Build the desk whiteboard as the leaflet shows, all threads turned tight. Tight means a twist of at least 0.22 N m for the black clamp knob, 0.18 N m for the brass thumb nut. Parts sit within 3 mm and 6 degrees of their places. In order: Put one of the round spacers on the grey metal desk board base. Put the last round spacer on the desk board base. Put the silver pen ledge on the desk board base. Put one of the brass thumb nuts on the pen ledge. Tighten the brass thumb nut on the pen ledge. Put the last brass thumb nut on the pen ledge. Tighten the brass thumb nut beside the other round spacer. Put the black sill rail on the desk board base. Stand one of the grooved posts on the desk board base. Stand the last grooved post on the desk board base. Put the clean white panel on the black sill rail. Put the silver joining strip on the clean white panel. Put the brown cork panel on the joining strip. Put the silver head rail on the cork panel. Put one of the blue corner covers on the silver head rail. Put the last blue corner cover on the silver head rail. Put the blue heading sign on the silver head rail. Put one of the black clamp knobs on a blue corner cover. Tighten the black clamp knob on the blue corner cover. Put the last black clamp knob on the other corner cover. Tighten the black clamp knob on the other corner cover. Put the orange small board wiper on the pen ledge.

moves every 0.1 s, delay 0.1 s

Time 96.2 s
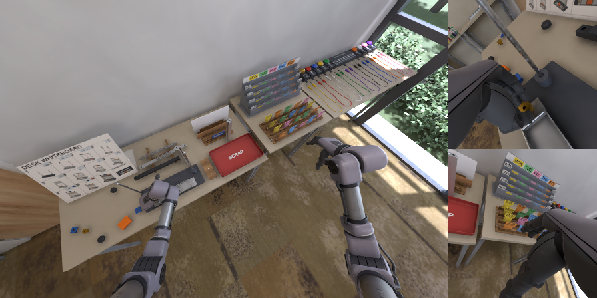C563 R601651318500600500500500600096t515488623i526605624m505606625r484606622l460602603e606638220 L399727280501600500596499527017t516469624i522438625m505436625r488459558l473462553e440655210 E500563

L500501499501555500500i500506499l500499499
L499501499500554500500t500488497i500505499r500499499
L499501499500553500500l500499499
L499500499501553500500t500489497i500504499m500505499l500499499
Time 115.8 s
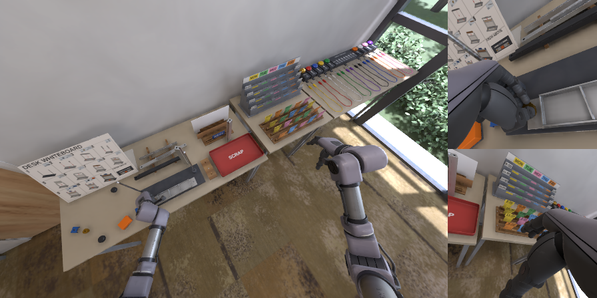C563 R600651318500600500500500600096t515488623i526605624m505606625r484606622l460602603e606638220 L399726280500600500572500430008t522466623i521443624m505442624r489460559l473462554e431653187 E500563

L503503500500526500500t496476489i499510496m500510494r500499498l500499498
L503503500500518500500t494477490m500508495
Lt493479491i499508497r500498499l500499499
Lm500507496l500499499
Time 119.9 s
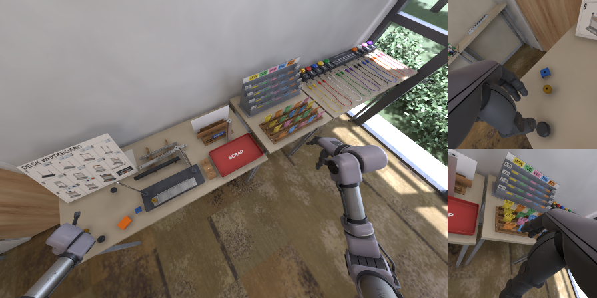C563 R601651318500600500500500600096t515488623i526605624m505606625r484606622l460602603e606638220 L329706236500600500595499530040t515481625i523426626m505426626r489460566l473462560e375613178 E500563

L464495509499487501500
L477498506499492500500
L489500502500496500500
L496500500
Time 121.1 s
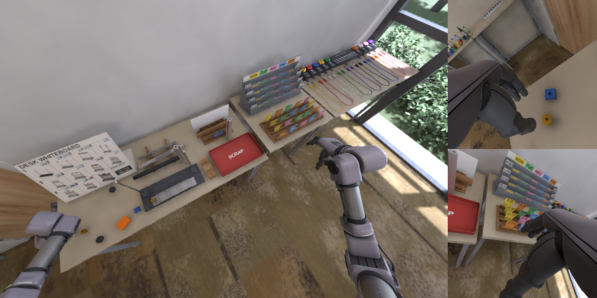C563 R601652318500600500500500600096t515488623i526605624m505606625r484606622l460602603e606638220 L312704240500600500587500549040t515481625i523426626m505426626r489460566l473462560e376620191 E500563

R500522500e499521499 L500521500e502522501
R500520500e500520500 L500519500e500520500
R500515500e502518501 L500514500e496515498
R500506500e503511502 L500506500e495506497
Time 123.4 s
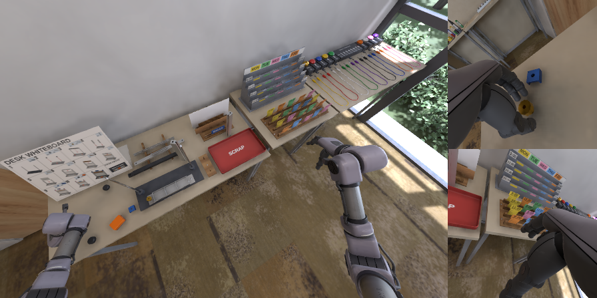C563 R601651318500600500500500600096t515488623i526605624m505606625r484606622l460602603e606638220 L311716240500600500587500549040t515481625i523426626m505426626r489460566l473462560e385631199 E500563

Li499505500
Lt500495500i499506500m500506500
Lt500495500i499506500m500506500
Lt500495500i499506500m500506500
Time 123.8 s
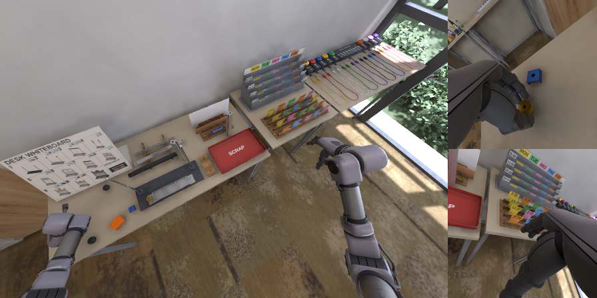C563 R601651318500600500500500600096t515488623i526605624m505606625r484606622l460602603e606638220 L311716240500600500587500549024t515473625i522434626m505434626r489460566l473462560e385631199 E500563

Lt500495500i499506500m500506500
Lt500500499i500502500m500503500
Lt501489497i500505498m500505498r500500499l500500499
Lt502478492i499510496m500509495r500500497l500500497
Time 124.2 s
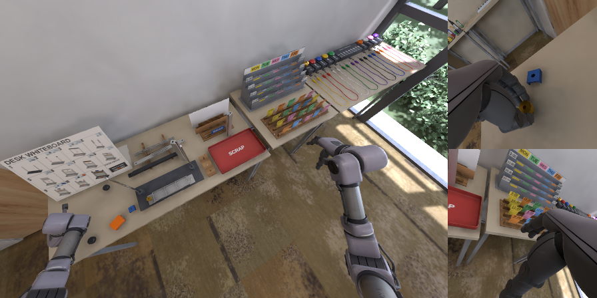C563 R601651318500600500500500600096t515488623i526605624m505606625r484606622l460602603e606638220 L311716240500600500587500549019t515472624i522437626m505438626r489460566l473462559e384631199 E500563

L500499500t503470489i499514495m500513494
L500496500t503472489m500512494r500500497l500500497
L500493500i499514495m500513494r500500497l500500498
L500487500l500500498
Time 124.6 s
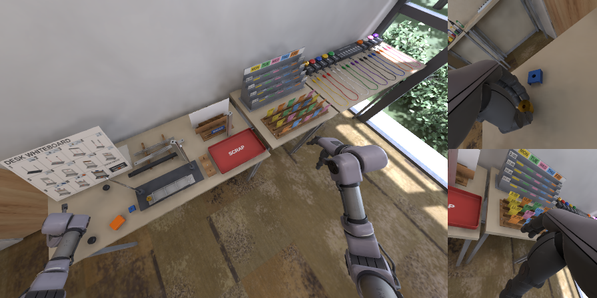C563 R601651318500600500500500600096t515488623i526605624m505606625r484606622l460602603e606638220 L311715240500600500587500549017t514469624i522437625m505438625r489460562l473462556e384630198 E500563

L499482500r500500497l500500498
L499483500
L500487500r500499497l500499498
hold
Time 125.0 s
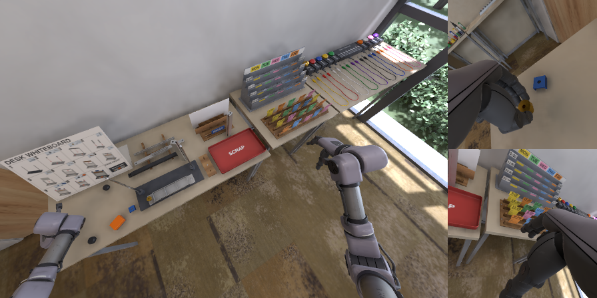C563 R601651318500600500500500600096t515488623i526605624m505606625r484606622l460602603e606638220 L311708240500600500587500549017t514469624i522437625m505438625r489460559l473462554e380625193 E500563

L500498500
Lr500499498l500499498
hold
L500500501500501500500
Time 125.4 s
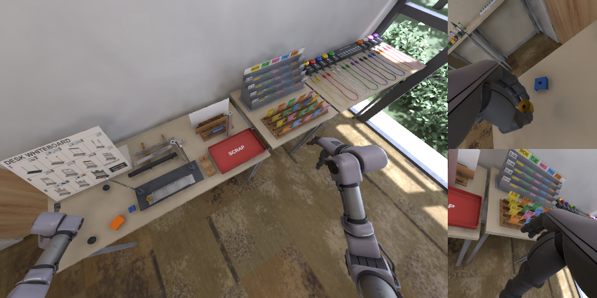C563 R601651318500600500500500600096t515488623i526605624m505606625r484606622l460602603e606638220 L311707240500600500587500549017t514469624i522437625m505438625r488458556l472461551e378623192 E500563

L504497506500503500500
L510492512500507500500
L517487520500512500500
L522483526500515500500
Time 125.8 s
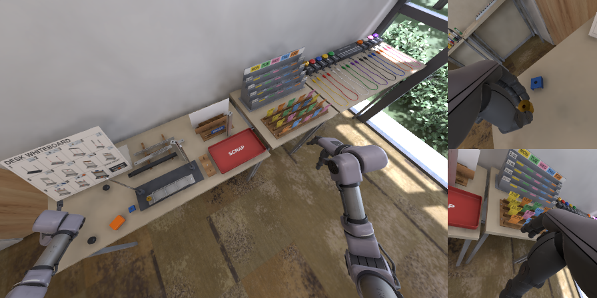C563 R601651318500600500500500600096t515488623i526605624m505606625r484606622l460602603e606638220 L314705244500600500591500542017t514469624i522437625m505438625r488458556l472461551e378622191 E500563

L525481530500517500500
L526480531500518500500
L526480531500519500500
L525481530500518499500
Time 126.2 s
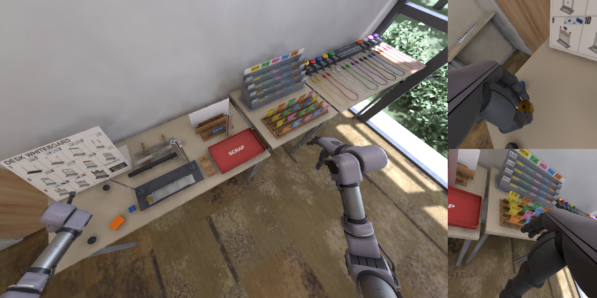C563 R601651318500600500500500600096t515488623i526605624m505606625r484606622l460602603e606638220 L326696257499600500599501517017t514469624i522437625m505438625r488458556l472461551e375618188 E500563

L525480530500518499500
L524480531500518500500
L523482529500517500500
L523482529500518499500
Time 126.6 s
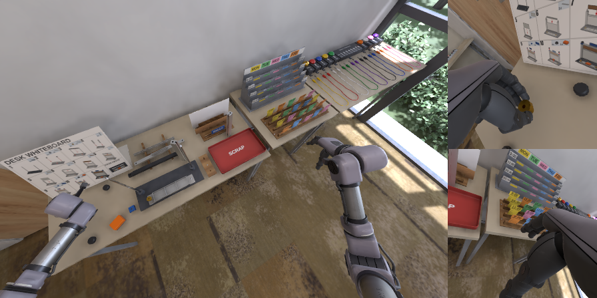C563 R601651318500600500500500600096t515488623i526605624m505606625r484606622l460602603e606638220 L336688270499600500599501489017t514469624i522437625m505438625r488458556l472461551e374616189 E500563

L521481529500518499500
L520481529501518500500
L520482528501518500500
L520482528500518499500t505474490r500499500l500499500
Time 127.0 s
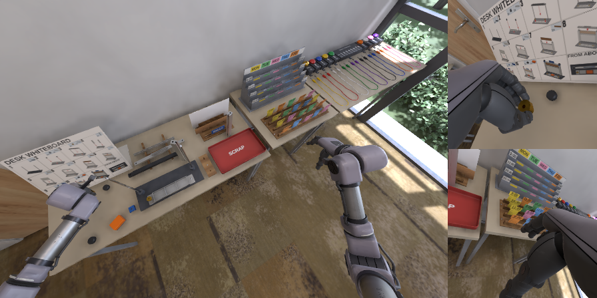C563 R601651318500600500500500600096t515488623i526605624m505606625r484606622l460602603e606638220 L346679283499600500593501462017t514469624i522437625m505438625r488458556l472461551e374616191 E500563

L519483527500517499500
L519482528500518500500
L521483525500518500500
L524483524501518500500
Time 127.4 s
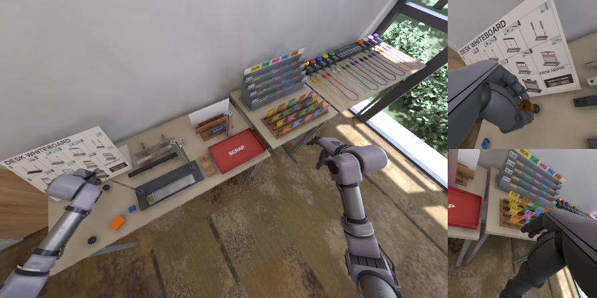C563 R601651318500600500500500600096t515488623i526605624m505606625r484606622l460602603e606638221 L354672295500600499579500439017t516469624i522437625m505438625r488457556l472460551e375619196 E500563

L527485522501518500500
L528487519500517500500
L528489515500515500500t502473490i499515495
L525491511500513499500
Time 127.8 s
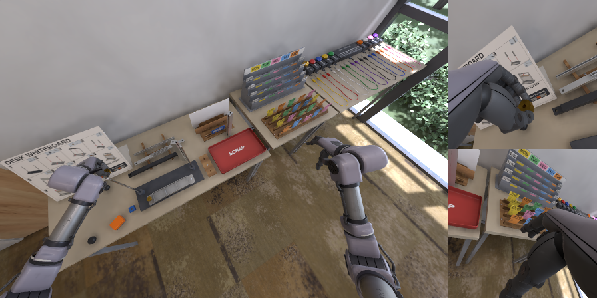C563 R601651318500600500500500600096t515488623i526605624m505606625r484606622l460602603e606638220 L366665304499600500560501420017t516469624i522437625m505438625r488457556l472460551e379624201 E500563

L521493508500511499500
L521493507500511500500
L527492508500513500500
L533489511500516499500
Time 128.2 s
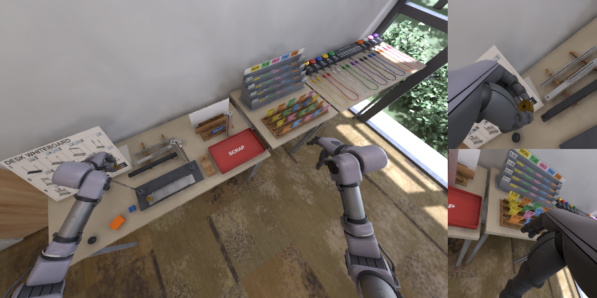C563 R601651318500600500500500600096t515488623i526605624m505606625r484606622l460602603e606638220 L376662308499600500545500411017t515469624i522437625m505438625r488457556l472460551e382628204 E500563

L534487513500517499500
L533486513500518500500
L532486512500518500500
L530486512500517500500
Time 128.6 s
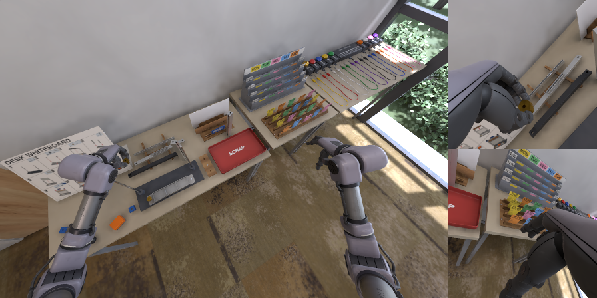C563 R601651318500600500500500600096t515488623i526605624m505606625r484606622l460602603e606638220 L391656313500600500519500402017t515469624i522437625m505438625r488457556l472460551e390635211 E500563

L523488510500514500500
L517491507500510499500
L509495504500505499500
hold
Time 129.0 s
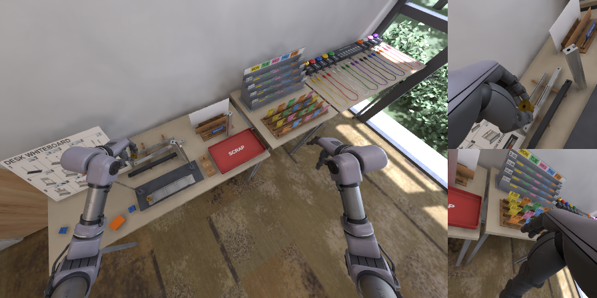C563 R601651318500600500500500600096t515488623i526605624m505606625r484606622l460602603e606638220 L401652317500600500501500400017t515469624i522437625m505438625r488457556l472460551e396638219 E500563

hold
hold
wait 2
B504494499
B509484499
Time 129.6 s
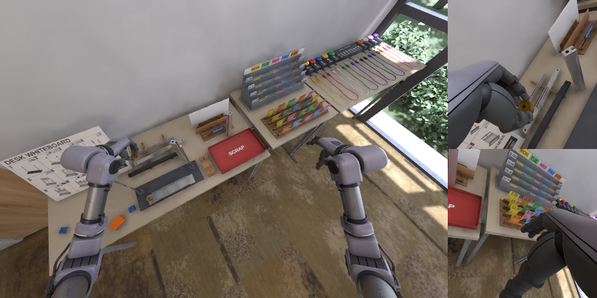C563 R601651318500600500500500600096t515488623i526605624m505606625r484606622l460602603e606638220 L401651317500600500500500400017t515469624i522437625m505438625r488457556l472460551e396638220 E500563

L502500501500500500500 B516472499
B521461498
B525453497
B528449497
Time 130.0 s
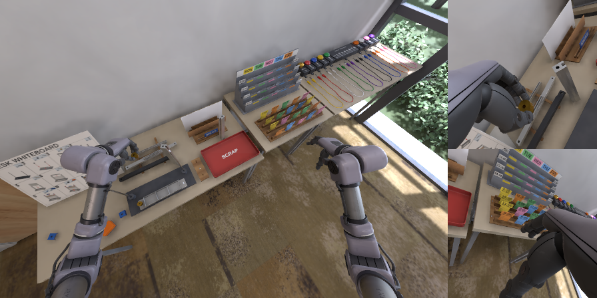C563 R601651318500600500500500600096t515488623i526605624m505606625r484606622l460602603e603638219 L401651317500600500500500400017t515469624i522437625m505438625r488457556l472460551e394638218 E500563

B530446497
B529446497
B526451497
B524455498
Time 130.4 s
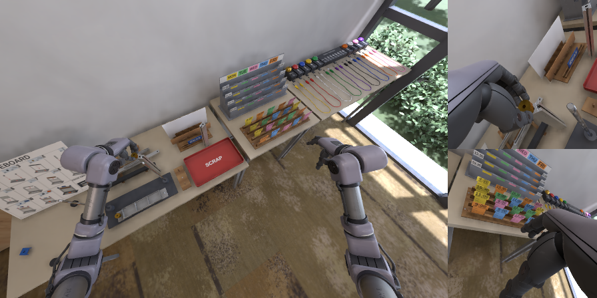C563 R601651318500600500500500600096t515488623i526605624m505606625r484606622l460602603e606638220 L401652317500600500500500400017t515469624i522437625m505438625r488457556l472460551e396638220 E500563

B520464498
B514474498
B508485499
hold
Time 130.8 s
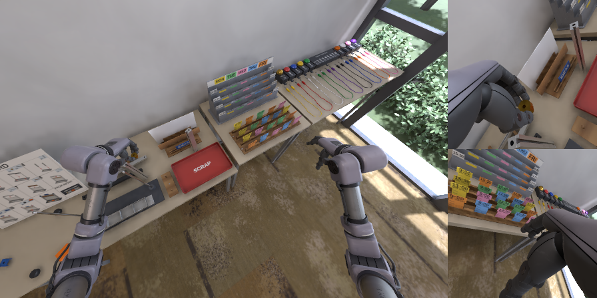C563 R601651318500600500500500600096t515488623i526605624m505606625r484606622l460602603e605638220 L401652317500600500500500400017t515469624i522437625m505438625r488457556l472460551e395638219 E500563

hold
hold
hold
hold
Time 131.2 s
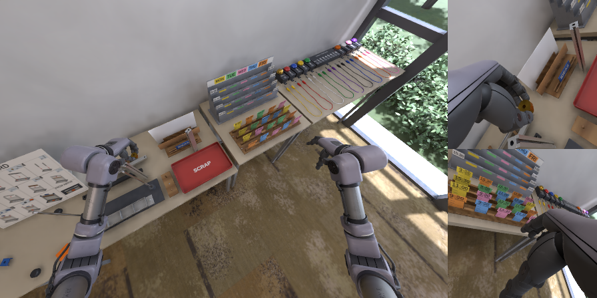C563 R601651318500600500500500600096t515488623i526605624m505606625r484606622l460602603e606638221 L401651317500600500500500400017t515469624i522437625m505438625r488457556l472460551e396638220 E500563

hold
hold
L493500497500495500500
L485500494500489500500
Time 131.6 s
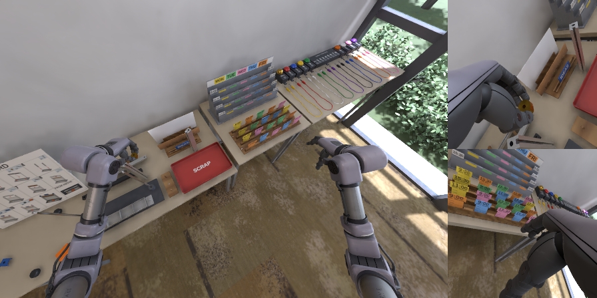C563 R601651318500600500500500600096t515488623i526605624m505606625r484606622l460602603e606638220 L401651317500600500501500400017t515469624i522437625m505438625r488457556l472460551e396638219 E500563

L479499492500485500500
L476499491500483500500
L474500490500482500500
L474500490500482500500
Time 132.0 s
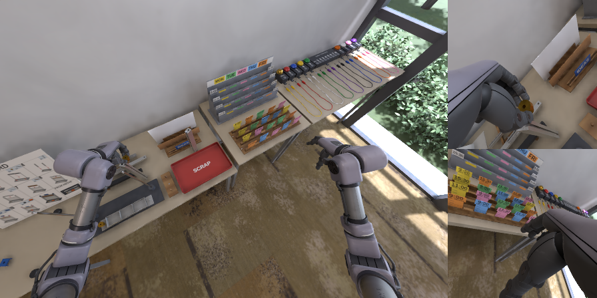C563 R601651318500600500500500600096t515488623i526605624m505606625r484606622l460602603e606638220 L391651313500600500524500403017t515469624i522437625m505438625r488457556l472460551e391635215 E500563

L474500490500481500500
L475500490500481501500
L476500489500481501500
L478501489500482500500
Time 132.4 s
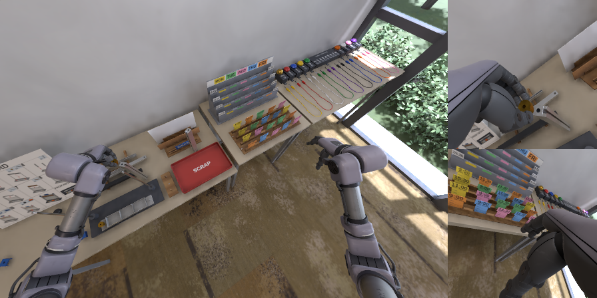C563 R601651318500600500500500600096t515488623i526605624m505606625r484606622l460602603e606638220 L379652308500600500554500416017t515469624i522437625m505438625r488457556l472460551e383629209 E500563

L481502489500482500500
L484504488499481500500
L488505487499482500500
L491506487500482501500
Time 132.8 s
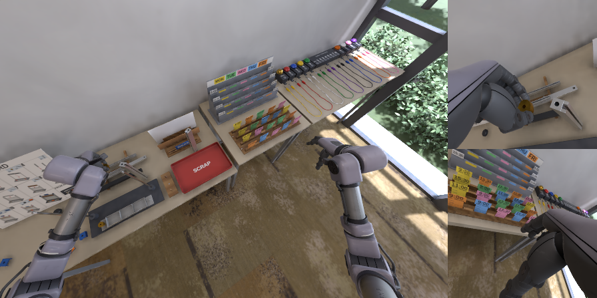C563 R601651318500600500500500600096t515488623i526605624m505606625r484606622l460602603e606638220 L371653303501600500575500434017t515469624i522437625m505438625r488457556l472460551e381627207 E500563

L495508485500481501500
L501511484500482500500
L507513483500482500500
L514516482499482500500
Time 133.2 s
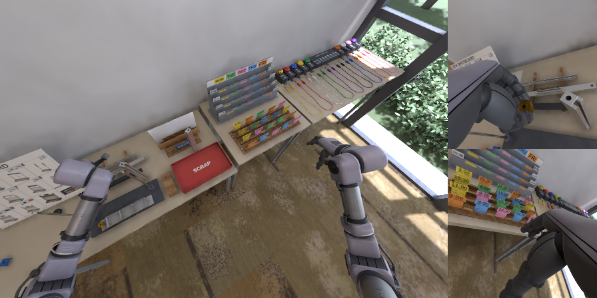C563 R601651318500600500500500600096t515488623i526605624m505606625r484606622l460602603e606638220 L371657297500600501589500455017t515469624i522437625m505438625r488457556l472460551e386632206 E500563

L524519480499482500500
L533523478499482500500
L539526478500482500500
L540528478500482500500
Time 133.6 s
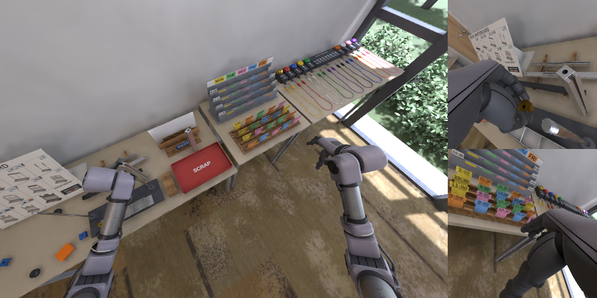C563 R601651318500600500500500600096t515488623i526605624m505606625r484606622l460602603e606638221 L382666288500600500598500481017t515469624i522437625m505438625r488457556l472460551e404645206 E500563

L535529481499482500500
L528532485499482500500
L519534490499482500500
L512535493499482500500
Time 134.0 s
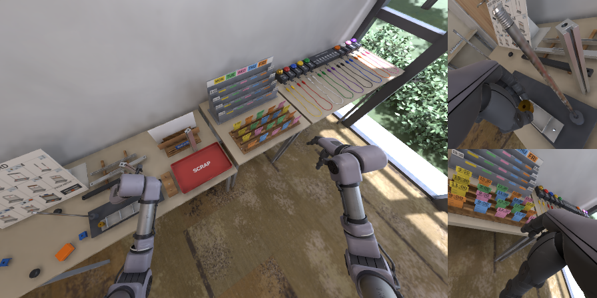C563 R601651318500600500500500600096t515488623i526605624m505606625r484606622l460602603e606638221 L396679280500600500600500509017t515469624i522437625m505438625r488457556l472460551e430654205 E500563

L506536497500482501500
L502537499500482501500
L501537500500482500500
L500535501500483500500
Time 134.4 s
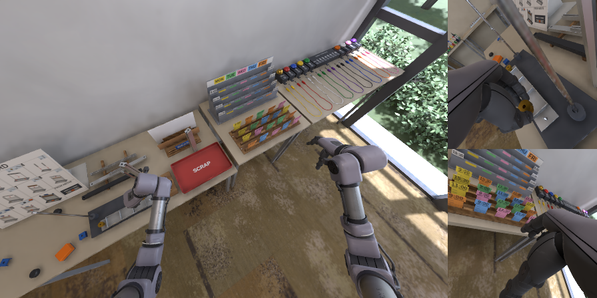C563 R601651318500600500500500600096t515488623i526605624m505606625r484606622l460602603e606638221 L399695279499600499593501536017t515469624i522437625m505438625r488457556l472460551e438655207 E500563

L500528501500489500500
L500520500500494500500
L500510499
hold
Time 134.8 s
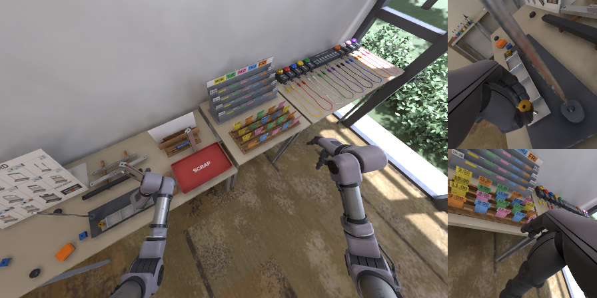C563 R601651318500600500500500600096t515488623i526605624m505606625r484606622l460602603e606638220 L399707279499600499587501550017t515469624i522437625m505438625r488457556l472460551e438655212 E500563

hold
hold
L498501500501500500500
L498502500
hold
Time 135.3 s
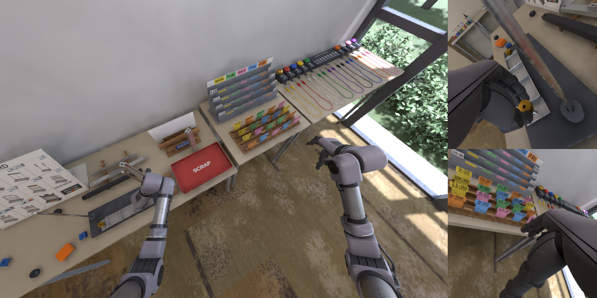C563 R601651318500600500500500600096t515488623i526605624m505606625r484606622l460602603e606638220 L398707279499600500587501550017t515469624i522437625m505438625r488457556l472460551e438655212 E500563

hold
hold
L500502500
L500505500
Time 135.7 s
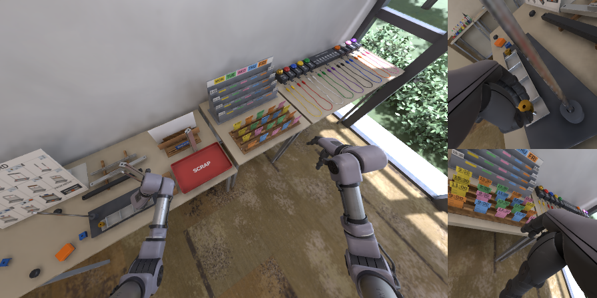C563 R601651318500600500500500600096t515488623i526605624m505606625r484606622l460602603e606638220 L398708279499600500587501550017t515469624i522437625m505438625r488457556l472460551e438655212 E500563

L500506500501500501500
L500505500
L500503500
hold
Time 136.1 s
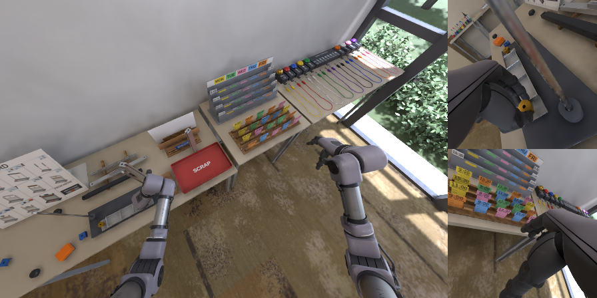C563 R601651318500600500500500600096t515488623i526605624m505606625r484606622l460602603e606638221 L398710279498600501587501550017t515469624i522437625m505438625r488457556l472460551e438655212 E500563

hold
hold
L500502500t502476491i499514495m500512495
L500504500t501482494i499510496m500509496
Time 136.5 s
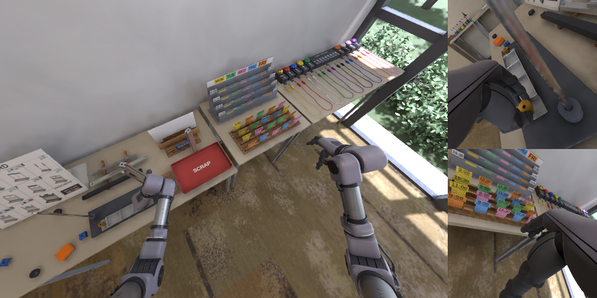C563 R601651318500600500500500600096t515488623i526605624m505606625r484606622l460602603e606638220 L398710279498600501587501550017t515469624i522437625m505438625r488457556l472460551e438655212 E500563

L500502500500501499500t500494499i500503499m500503499
L500500500499505498500t501500500i500499500m500499500
L500500500499523498500
L500500500500542499500
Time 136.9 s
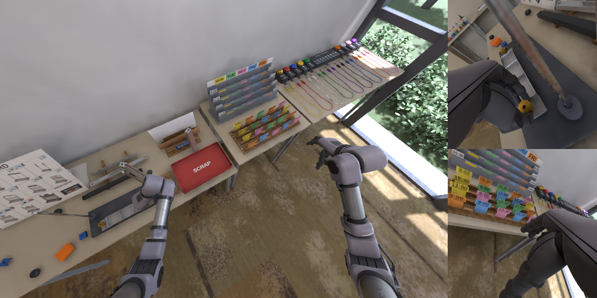C563 R601651318500600500500500600096t515488623i526605624m505606625r484606622l460602603e606638220 L398711279500600500591500542020t515471624i522436625m505436626r488457556l472460551e438655211 E500563

L500500499500551500500m500502500
L500500500501554501500m500501500r500503510l501503509
L500500500501554500500t500493499i500503500m500503499l501503508
L500500500501553500500t500489497i500505499m500505498r500501505l500501504
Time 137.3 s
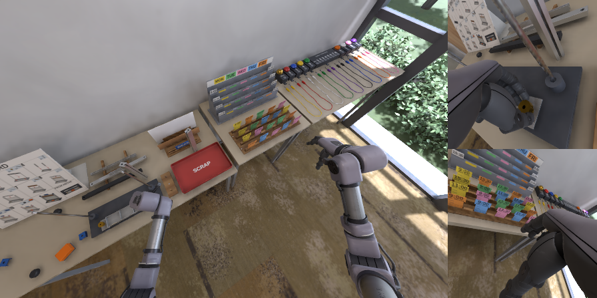C563 R601651318500600500500500600096t515488623i526605624m505606625r484606622l460602603e606638221 L399711279500600500595500467021t516471624i522436625m505436626r489459561l473462555e436655193 E500563

L500500500501554500500t500488497r500500497l500500498
L500500500501553499500t500490497r500500497
L499500500500554499500t500491498i500503499m500504498r500500497l500500498
L499500500500554499500t500492498r500500497l500500498
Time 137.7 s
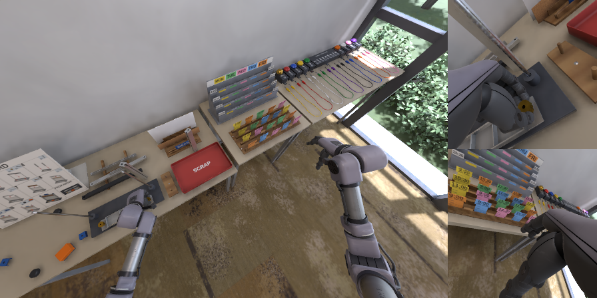C563 R601651318500600500500500600096t515488623i526605624m505606625r484606622l460602603e606638221 L399711279500600499541500409019t515470624i522437625m505437625r489460561l473463556e420648178 E500563

L499500500501553499500m500503499l500500498
L499499500501549499500t500493498i500502499r500499498l500500498
L500499501500532499500t500497500i500501500m500501500r500500501l500499500
L500499501500510499500t500501500i500501500m500500499l500500501
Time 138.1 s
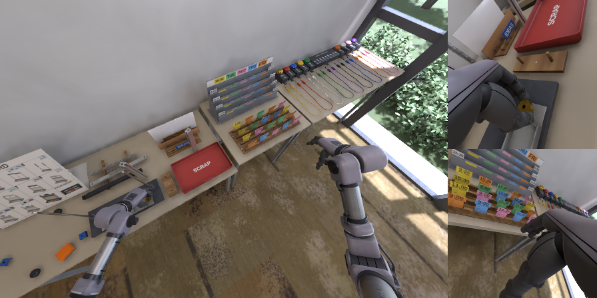C563 R601651318500600500500500600096t515488623i526605624m505606625r484606622l460602603e606638221 L399711279499600500469500405019t516471624i522436625m505437625r488459558l473462553e398637179 E500563

L500500501500485499500i500499500m500499500
L500501501499462499500t499500500
L501501500499450499500t499500500i500498500m500498500
L501500500500447500500t500502500i500498500m500497500
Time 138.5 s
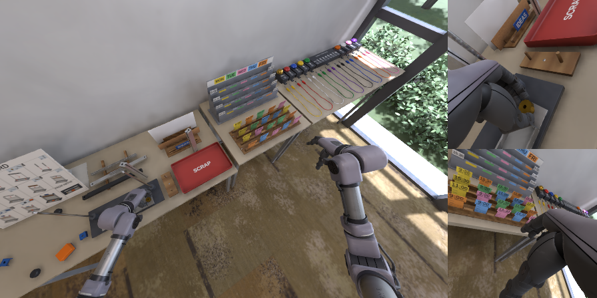C563 R601651318500600500500500600096t515488623i526605624m505606625r484606622l460602603e606638221 L399711279500600499501499400022t515473625i522435625m505436625r489460560l473462554e402640177 E500563

L500500501500446501500t500505499i500496500m500495500r500500502l500500501
L500500501500445501500t500503500r500500504l500500503
L500500501500446501500t500502500i500497500r500500505l500500504
L500501501500445501500t500498500i500501500m500501500r500500504l500500504
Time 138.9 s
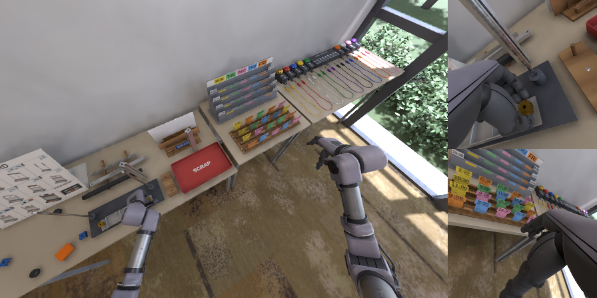C563 R601651318500600500500500600096t515488623i526605624m505606625r484606622l460602603e606638220 L399711279501600500573499432030t515476624i522431625m505431625r489460563l473463556e424650180 E500563

L500501501500445501500t500495500i500505500m500505500
L500500500499446500500t500494500m500505500
L500499500499445500500t500495500i500505500m500505500
L500499501499445500500t500495499i500502499m500502499
